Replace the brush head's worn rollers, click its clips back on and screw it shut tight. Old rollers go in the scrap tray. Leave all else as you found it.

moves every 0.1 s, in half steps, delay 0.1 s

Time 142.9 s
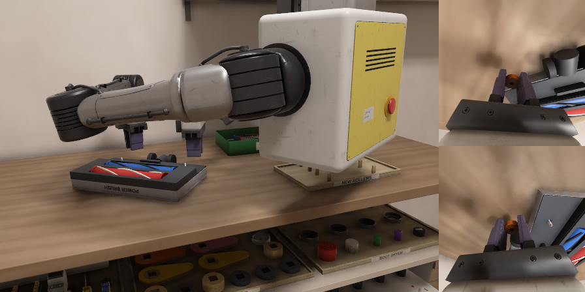C516 R482572500499600500494500400023e532516563 L435571517501600500563500422023e427529435

R484490451500472500500 L484494451500466500500
R485496450500470500500 L484500451500466500500
R485500453500470500500 L484502454500466500500
R486500458500474500500 L485500460500470500500
R488500466499480502500 L487500468498476499500
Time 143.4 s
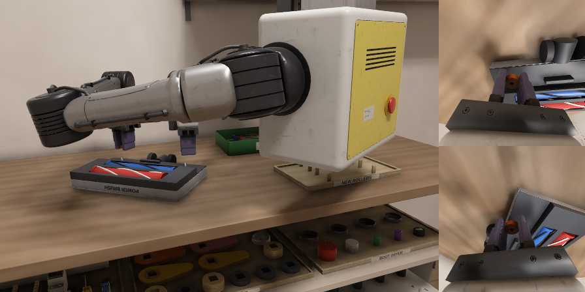C516 R479570489500600500517500402023e524515556 L432570506501600500582500442023e424530425

R493500481499488502500 L493500481498486499500
L499500494500496500500
hold
hold
R500514500 L500516500
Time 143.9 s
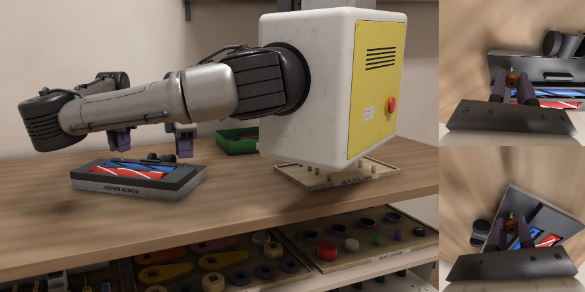C516 R477570484499600500527500404023e521516553 L430569501501600500588499452023e424531420

R500528500 L500530500
R500528500 L503528499
R500520500 L503518499
R499516502 L500516500
R500514500 L497514501
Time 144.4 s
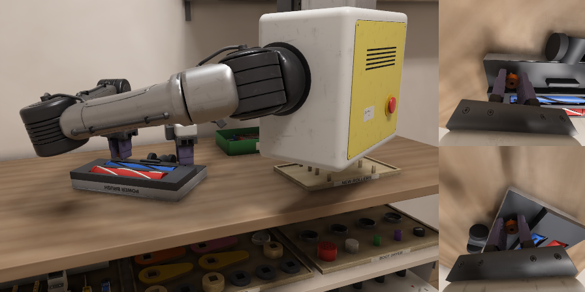C516 R477575484499600500527500404023e521520553 L430575501501600500588499452023e424534420

R500508500 L500508500
hold
hold
R500502500500546500500e498496499
R500502500500592500500 L500502500500508500500e498498499
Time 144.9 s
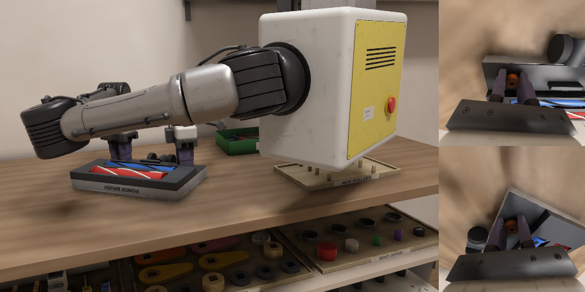C516 R477576484499600500515500401023e521520553 L430576501501600500588499452023e424534420

R500502500500612500500 L500502500500546500500e497488501
R500502500500612500500 L500502500500586500500
R500502500500612500500 L500502500500608500500
R500502500500612500500 L500502500500612500500
R500502500500612500500 L500502500500612500500
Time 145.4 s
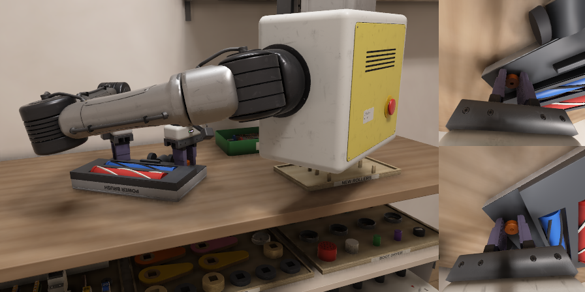C516 R477576484499600501430500428023e521521552 L430577501501600499542499409023e424532420

R500502500500614500500 L500502500502612501500e498490499
R500502500500614500500 L498502499502614501500
R500502500500612500500 L498502499500614500500
R500502500500612500500e502512501 L498502499502612501500e498490499
R500502500498612499500 L498502499502612501500
